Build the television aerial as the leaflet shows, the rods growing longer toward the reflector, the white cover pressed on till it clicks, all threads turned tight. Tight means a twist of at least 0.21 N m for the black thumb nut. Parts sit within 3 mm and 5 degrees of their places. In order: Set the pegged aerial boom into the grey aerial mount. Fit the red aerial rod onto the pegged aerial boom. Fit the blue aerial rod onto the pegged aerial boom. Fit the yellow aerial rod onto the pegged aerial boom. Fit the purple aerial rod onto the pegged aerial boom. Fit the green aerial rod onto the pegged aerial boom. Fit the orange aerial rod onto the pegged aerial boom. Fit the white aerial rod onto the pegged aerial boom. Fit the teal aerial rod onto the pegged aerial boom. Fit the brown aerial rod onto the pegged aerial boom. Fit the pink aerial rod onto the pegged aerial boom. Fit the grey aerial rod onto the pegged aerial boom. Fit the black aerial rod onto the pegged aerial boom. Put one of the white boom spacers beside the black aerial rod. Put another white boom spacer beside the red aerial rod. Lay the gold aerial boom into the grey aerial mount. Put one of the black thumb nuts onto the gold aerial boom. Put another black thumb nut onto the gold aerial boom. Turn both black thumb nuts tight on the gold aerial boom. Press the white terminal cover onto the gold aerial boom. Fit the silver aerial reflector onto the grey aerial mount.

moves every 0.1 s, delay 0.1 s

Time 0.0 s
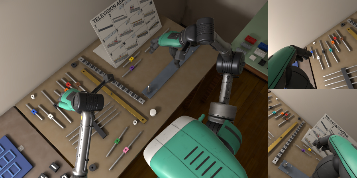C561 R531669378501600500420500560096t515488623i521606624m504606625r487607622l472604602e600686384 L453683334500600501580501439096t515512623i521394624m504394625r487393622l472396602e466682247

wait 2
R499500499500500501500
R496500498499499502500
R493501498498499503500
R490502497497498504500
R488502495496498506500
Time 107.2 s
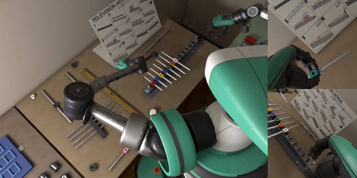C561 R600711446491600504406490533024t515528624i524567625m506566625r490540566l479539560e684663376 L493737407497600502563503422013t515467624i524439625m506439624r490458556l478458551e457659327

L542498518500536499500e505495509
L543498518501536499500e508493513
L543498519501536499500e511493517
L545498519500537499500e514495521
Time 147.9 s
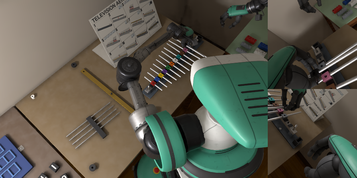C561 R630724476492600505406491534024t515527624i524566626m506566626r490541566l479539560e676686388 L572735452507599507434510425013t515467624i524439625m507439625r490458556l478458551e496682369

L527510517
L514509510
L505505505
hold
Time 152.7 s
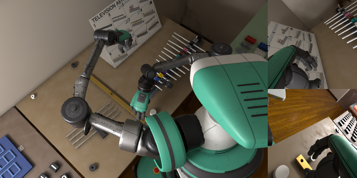C561 R508745351499600497468497405029t515524624i524569626m506569626r490541566l479539560e596698401 L487715427505600508445509417026t515474625i523433625m506432625r490460566l479461559e452680326

R480511483 L450491483
R491507493 L462495487499500500500
R497503499 L474496492
L488498496
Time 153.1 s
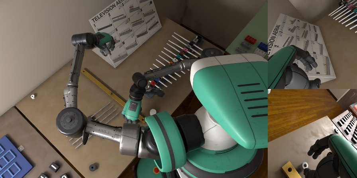C561 R501749345498600497467497406029t515524624i524569626m506569626r490541566l479539560e586700395 L469712421505600508446509416026t515474625i523433625m506432625r490460566l479461559e449680317

L496498498
hold
hold
hold
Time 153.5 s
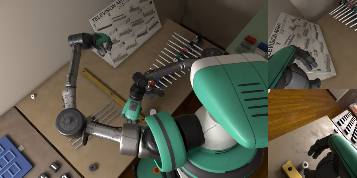C561 R501749345498600497467497406029t515524624i524569626m506569626r490541566l479539560e586700396 L467712420504600508446509416026t515474625i523433625m506432625r490460566l479461559e449680316

R500506499
R500512499
R501515499 L500500500
R500512500
R500507500
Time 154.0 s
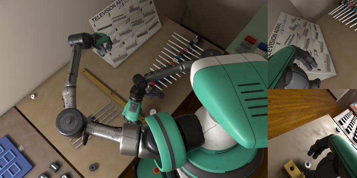C561 R501753345498600497467497406029t515524624i524569626m506569626r490541566l479539560e586702395 L467712420504600508446509416026t515474625i523433625m506432625r490460566l479461559e449680316

hold
hold
hold
R500500500t500506500i500494500m500495500 L491503497t500502500i500498500m500498500
L481506493500499500500
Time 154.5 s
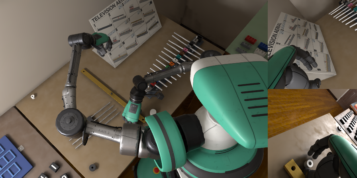C561 R501755345498600497467497406029t515525624i524569626m506569626r490541566l479539560e587703395 L467712420504600508446509416026t515474625i523433625m506432625r490460566l479461559e449680316

Ri500494500m500494500 L468511487500497500500
Rt500504500i500494500m500494500 L459514483500493500500
Rt500504500i500494500m500494500 L452517480500482500500
Rt500504500i500494500m500494500 L452517480500471500500
